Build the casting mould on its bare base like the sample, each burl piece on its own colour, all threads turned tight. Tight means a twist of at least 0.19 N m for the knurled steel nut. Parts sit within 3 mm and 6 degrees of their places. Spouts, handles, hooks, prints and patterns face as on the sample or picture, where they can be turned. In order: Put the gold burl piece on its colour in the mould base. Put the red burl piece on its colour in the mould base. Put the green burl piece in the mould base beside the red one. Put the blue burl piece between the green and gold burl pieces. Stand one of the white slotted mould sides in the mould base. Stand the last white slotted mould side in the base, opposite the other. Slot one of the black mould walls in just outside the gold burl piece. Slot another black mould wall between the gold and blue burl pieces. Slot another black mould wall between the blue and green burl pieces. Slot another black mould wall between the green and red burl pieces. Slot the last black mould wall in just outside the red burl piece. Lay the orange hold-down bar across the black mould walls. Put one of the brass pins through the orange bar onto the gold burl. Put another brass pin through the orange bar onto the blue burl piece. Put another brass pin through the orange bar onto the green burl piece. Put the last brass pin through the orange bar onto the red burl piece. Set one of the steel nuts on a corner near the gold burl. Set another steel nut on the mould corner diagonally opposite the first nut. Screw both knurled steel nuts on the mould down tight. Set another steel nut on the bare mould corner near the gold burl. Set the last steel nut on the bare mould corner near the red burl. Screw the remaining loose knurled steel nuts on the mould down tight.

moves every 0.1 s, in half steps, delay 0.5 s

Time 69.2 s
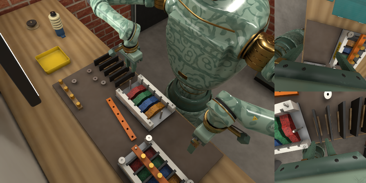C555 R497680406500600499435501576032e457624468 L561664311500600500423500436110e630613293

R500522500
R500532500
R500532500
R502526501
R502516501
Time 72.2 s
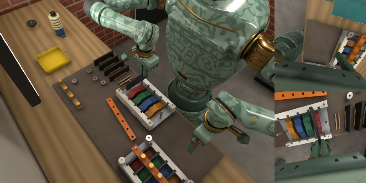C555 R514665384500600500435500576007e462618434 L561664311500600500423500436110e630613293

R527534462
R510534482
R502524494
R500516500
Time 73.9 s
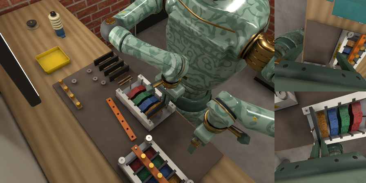C555 R535673357500600500436500577007e481622405 L561664311500600500423500436110e630613293

R500522500
R502516501
R500508503
hold
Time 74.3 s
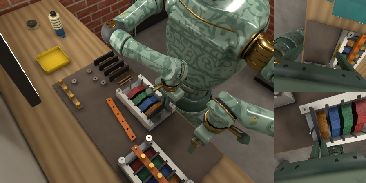C555 R535678356500600500436500577007e481625405 L561664311500600500423500436110e630613293

hold
hold
R500500500500500500513
hold
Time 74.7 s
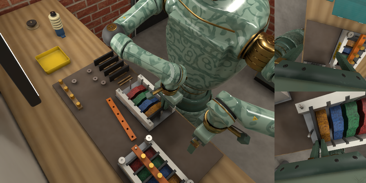C555 R535684356500600500436500577007e481628405 L561664311500600500423500436110e630613293

hold
hold
R502494501
R502484501
R499468504
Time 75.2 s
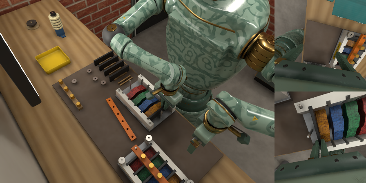C555 R535684356500600500436500577018e481629406 L561664311500600500423500436110e630613293

R496450507
R482448524
R462464551e457486545
R445482571
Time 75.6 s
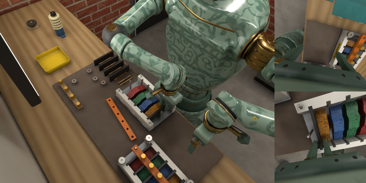C555 R535684356500600500436500577020e481628405 L561664311500600500423500436110e630613293

R440496580
R439502584500498500500
R439504584
R437504583
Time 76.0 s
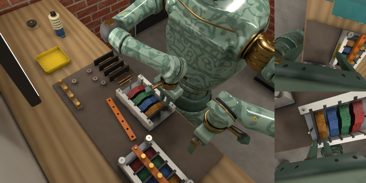C555 R534675359500600500436500577020e479623407 L561664311500600500423500436110e630613293

R437504583
R439504584
R439504584
R436506585
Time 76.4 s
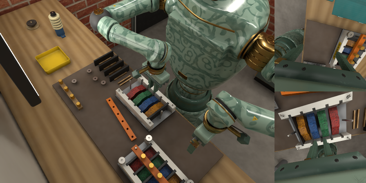C555 R521673375500600499436501576020e467622423 L561664311500600500423500436110e630613293

R437506583503498500500
R444508576
R454514563
R467520545
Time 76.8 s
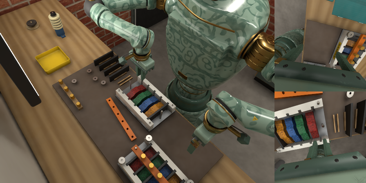C555 R508674392500600499435501576020e458622446 L561664311500600500423500436110e630613293

R483520523
R495516509
R499508502499500502500
hold
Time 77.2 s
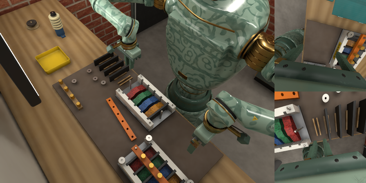C555 R494675409500600499435501576020e457620472 L561664311500600500423500436110e630613293

hold
hold
R502508501500500500503
R502516501
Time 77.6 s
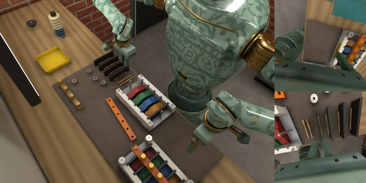C555 R490679415500600500435500576020e459622481 L561664311500600500423500436110e630613293

R502526501
R500534500
R500530500
R500520503
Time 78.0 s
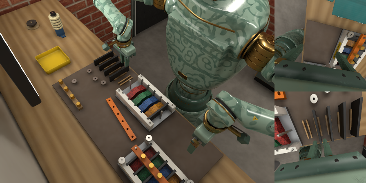C555 R490680415499600499435500576020e459622482 L561664311500600500423500436110e630613293

R502510501
hold
hold
hold
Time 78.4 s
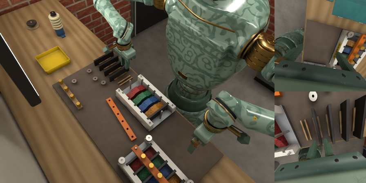C555 R490685415500600499435500576023e459624481 L561664311500600500423500436110e630613293

R500500500500500500477
hold
hold
hold
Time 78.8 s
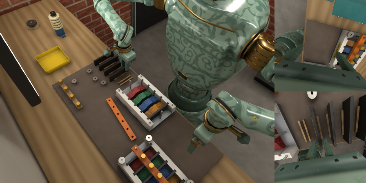C555 R490688415499600499435500576023e460626481 L561664311500600500423500436110e630613293

R502494501
R502484501
R500466500
R500446500
R506434492
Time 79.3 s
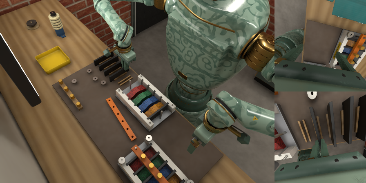C555 R490688415499600499435500576007e460626481 L561664311500600500423500436110e630613293

R519430477
R533440455
R550460432
R561476418501502498500
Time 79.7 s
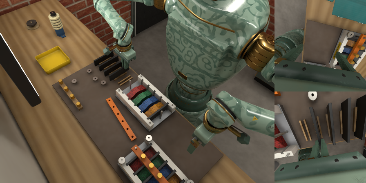C555 R490685415499600499435501576007e460624482 L561664311500600500423500436110e630613293

R564480415
R564480415
R564480415
R565480414
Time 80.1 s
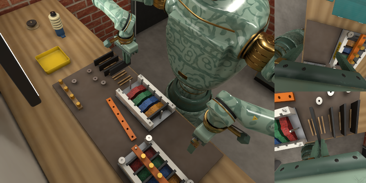C555 R493671410499600499434500576007e458618474 L561664311500600500423500436110e630613293

R565480414497502500500
R563484414
R560490417
R549510434
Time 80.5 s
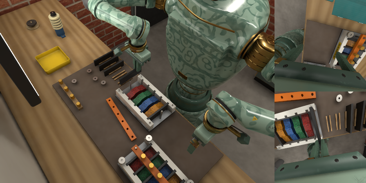C555 R507666393500600500435500576007e458617446 L561664311500600500423500436110e630613293

R529536459
R513548482
R501542496
R500526500
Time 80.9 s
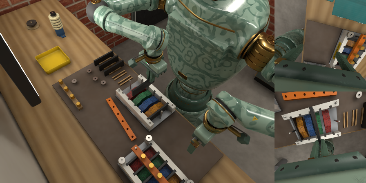C555 R521662374500600500436500577007e467615423 L561664311500600500423500436110e630613293

R500514500
R500506500
R499502502
hold
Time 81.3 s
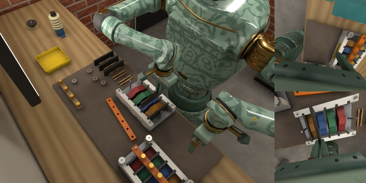C555 R528668365500600500436500577007e474618413 L561664311500600500423500436110e630613293

hold
hold
R502506501
R502512501502500501500
